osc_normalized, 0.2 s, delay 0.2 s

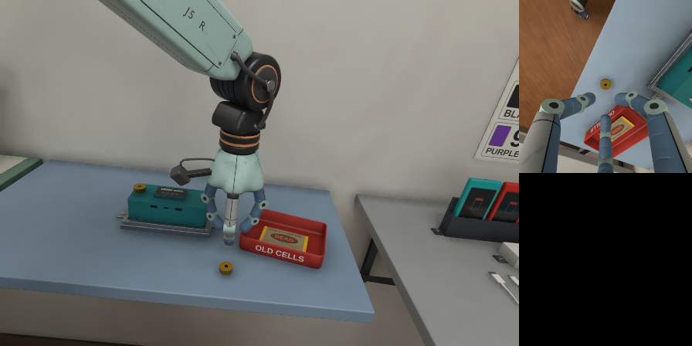R 395 -346 948, 1 0 -100, 100 -4 1, 34, tips 0 -25 146, 21 12 146, -22 13 146. Camera -53 -348 1275, 90 -7 -44, -2 -99 12

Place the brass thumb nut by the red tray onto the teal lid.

[-0.001, 0.000, -0.121, 0.000, 0.000, 0.000, 0.49, 0.000, 0.000, 0.000, 0.000, 0.000, 0.000, 0.000, 0.000, 0.000]
